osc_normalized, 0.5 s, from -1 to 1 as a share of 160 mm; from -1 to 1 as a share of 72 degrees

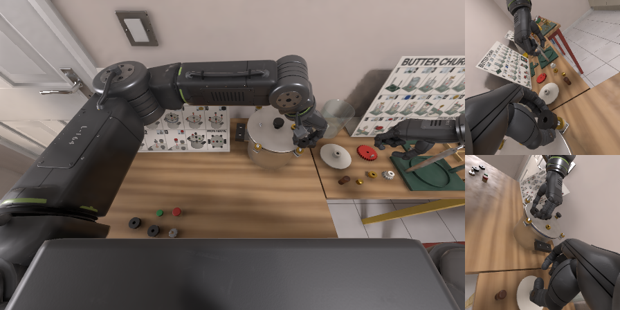R 336 -395 202, 0 0 -100, 65 76 0, 8, tips 15 25 91, 14 54 92, 5 36 62, -8 33 55, -18 33 50. L 382 -199 189, -1 1 -100, -20 98 1, 25, tips 12 -21 104, 20 -59 105, 5 -58 105, -8 -36 47, -18 -35 43. Base. Head 0 58. Camera 122 -4 535, 53 0 -85, 0 -100 0

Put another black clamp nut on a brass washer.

[0.000, 0.000, 0.000, 0.000, 0.000, 0.000, 0.80, 0.000, 0.000, 0.000, 0.000, 0.000, 0.000, 0.000, 0.000, 0.000, 0.000, 0.000, 0.000, 0.000, 0.000, 0.000, 0.000, 0.000, 0.000, 0.000, 0.000, 0.000, 0.74, 0.005, 0.030, 0.011, 0.006, -0.010, 0.005, 0.000, -0.016, 0.006, 0.000, 0.000, 0.000, 0.000, 0.000, 0.000, 0.000, 0.000, 0.000, 0.000, 0.000]
